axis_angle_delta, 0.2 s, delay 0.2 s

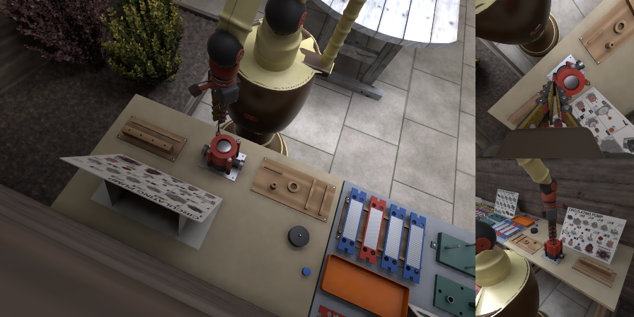R 381 -59 1024, 1 -1 -100, 63 78 0, 4. Base. Camera 827 124 1756, -41 -9 -91, -39 92 8

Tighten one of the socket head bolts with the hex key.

position: -0.1 -0.1 -0.5; rotation: -0.01 0.01 1.00 4.5; gripper: 0.0
base: 0.0 0.0 0.0
